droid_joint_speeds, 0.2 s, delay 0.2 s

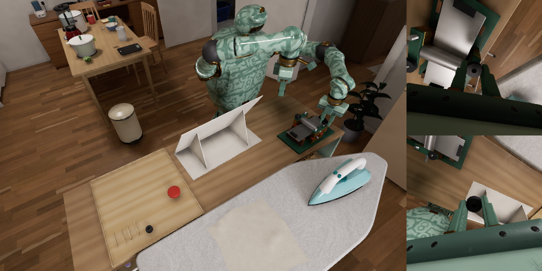R joints 148 20 -112 73 -92 123 -35, 522 -129 330, 0 0 -100, 64 -76 0, 26. L joints 115 12 -103 57 -108 107 114, 629 98 121, 0 0 -100, 97 25 0, 25. Torso joints 239. Base. Camera 1048 -766 889, -62 31 -72, 50 86 -6

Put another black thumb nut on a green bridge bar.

[0.00, 0.00, 0.00, 0.00, 0.00, 0.00, 0.00, 0.99, -0.04, 0.02, 0.00, 0.04, -0.01, -0.04, 0.04, 0.99, 0.000, 0.000, 0.000, 0.00]
